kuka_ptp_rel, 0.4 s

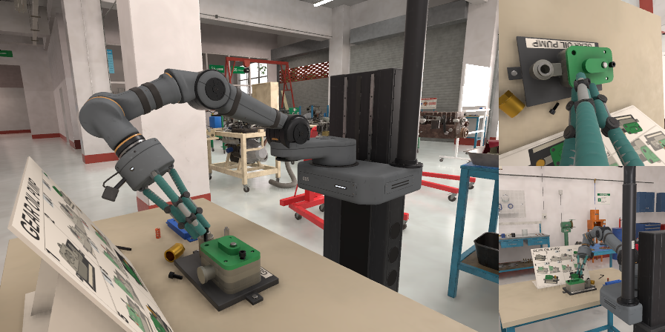R joints 18 -18 59 52 -14 120 90, 576 84 903, -43 45 -78, -56 54 62, 16. Torso joints 686. Base. Camera 815 610 1139, -56 -80 -19, -81 58 -3

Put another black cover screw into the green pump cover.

PTP_REL {A1 0.26, A2 -0.41, A3 -0.01, A4 1.13, A5 0.93, A6 -1.62, A7 0.53}
GRIP(10.0)
